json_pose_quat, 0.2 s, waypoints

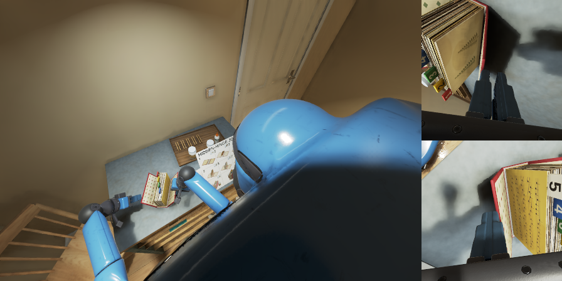R 402 -156 110, 26 24 -93, 69 63 36, 0. L 543 7 113, 7 -62 -78, 67 61 -42, 9. Base. Head -50 50. Camera 77 -58 902, 41 -49 -77, -77 -64 0
{"right": {"position": [0.402, -0.156, 0.110], "rotation": [0.074, 0.397, 0.900, 0.165], "gripper": 0.000}, "left": {"position": [0.543, 0.007, 0.113], "rotation": [0.150, 0.332, 0.884, -0.294], "gripper": 0.009}, "base": [0.000, 0.000, 0.000], "head": [-0.873, 0.879]}

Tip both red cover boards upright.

{"right": {"position": [0.416, -0.143, 0.115], "rotation": [0.087, 0.394, 0.894, 0.192]}, "left": {"position": [0.534, -0.002, 0.115], "rotation": [0.132, 0.319, 0.880, -0.326], "gripper": 0.025}}
